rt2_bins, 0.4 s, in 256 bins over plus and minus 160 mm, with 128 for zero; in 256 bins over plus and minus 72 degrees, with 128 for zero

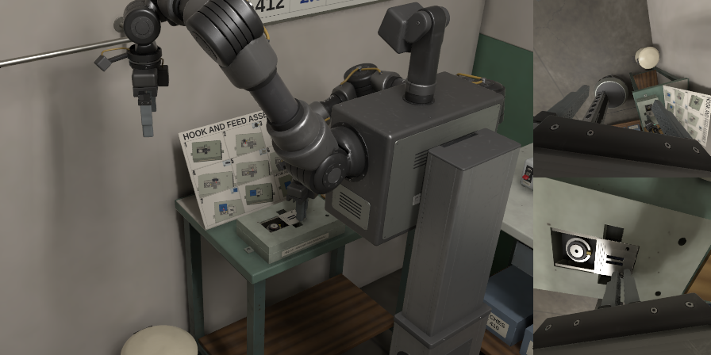R 423 -1 67, 0 0 -100, 40 -91 0, 8. L 344 494 548, 0 0 -100, 86 -51 0, 110. Base. Camera -824 1043 1169, 69 -51 -52, -58 -81 2

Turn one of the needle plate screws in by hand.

0 128 128 128 128 128 131 223 128 128 128 128 128 128 0 128 128 128
